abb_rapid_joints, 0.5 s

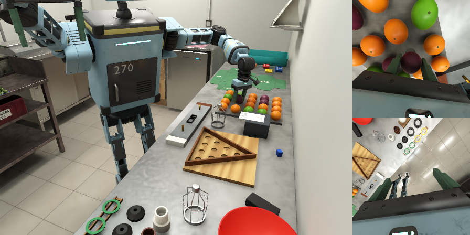R joints -37 147 72 47 111 -112 13, 529 -372 517, 9 0 -100, 0 -100 0, 110. L joints 79 92 -88 105 89 -73 6, 311 537 67, -6 -4 -100, -12 -99 5, 50. Torso joints 503. Base. Camera 1134 -448 608, -73 49 -47, 56 83 0
T_ROB_R: MoveAbsJ [-37.2,146.9,71.8,47.2,110.8,-112.3,13.3], vmax, fine, tool0;
T_ROB_R: g_MoveTo 110.0;
T_ROB_L: MoveAbsJ [79.2,92.1,-88.0,105.0,88.7,-73.1,6.0], vmax, fine, tool0;
T_ROB_L: g_MoveTo 49.8;
Set_torso [502.7];
Set_base [0.0,0.0,0.0];

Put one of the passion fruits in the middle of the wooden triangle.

T_ROB_R: MoveAbsJ [-37.2,146.8,71.8,47.3,110.8,-112.3,13.3], vmax, fine, tool0;
T_ROB_L: MoveAbsJ [84.5,84.2,-79.0,110.2,89.8,-88.5,18.3], vmax, fine, tool0;
T_ROB_L: g_MoveTo 44.6;
Set_base [-0.2,-0.1,0.0];
